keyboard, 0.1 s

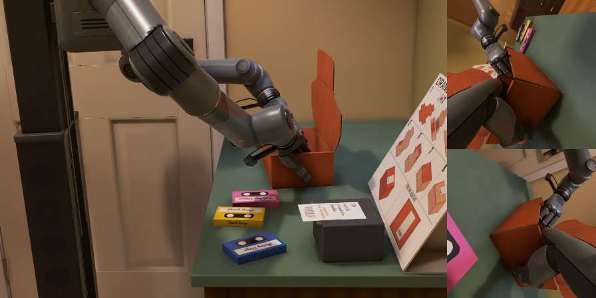R 173 514 1376, 54 83 11, -8 -7 99, 4, tips 17 37 123, 24 56 124, 6 57 124, -14 59 120. L 164 509 1577, 50 86 -8, -5 12 99, 37, tips 17 -20 123, 26 -76 125, 6 -73 124, -15 -71 121. Base. Camera 544, -1 31 95, 100 4 0

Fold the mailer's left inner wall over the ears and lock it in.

R> x4 L> d1 f1 w1 i1 x13 thumb 0 -3 0 index 0 1 0 middle 0 2 0 ring 0 1 0
